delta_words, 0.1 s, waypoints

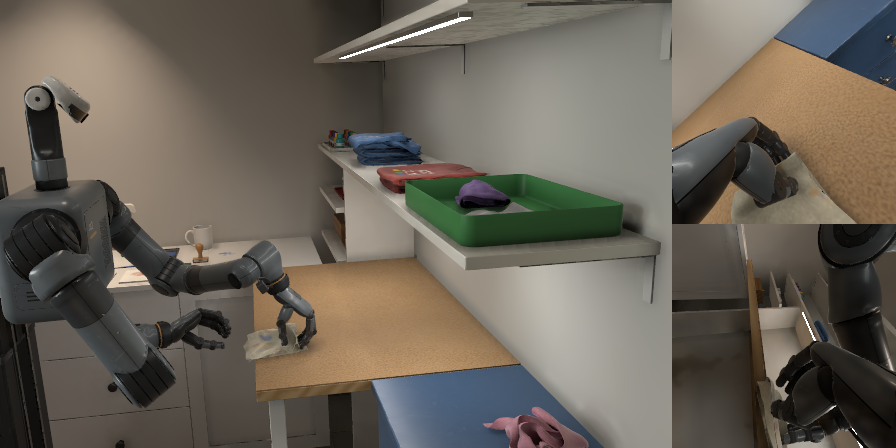R -317 615 1459, 88 47 6, 22 -52 82, 18, tips 16 29 124, 25 64 124, 6 64 125, -14 64 121. L -130 610 1414, -21 98 -1, -97 -21 -12, 22, tips 17 -27 124, 25 -66 125, 6 -66 124, -14 -66 121. Base. Camera 1463, -1 22 98, 100 4 0

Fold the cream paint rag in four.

R close 1t500500500i500500500m500501500r500500500 L up 2 tipright 1 close 1t500501500i500500499m500499501r500500500 B500500500
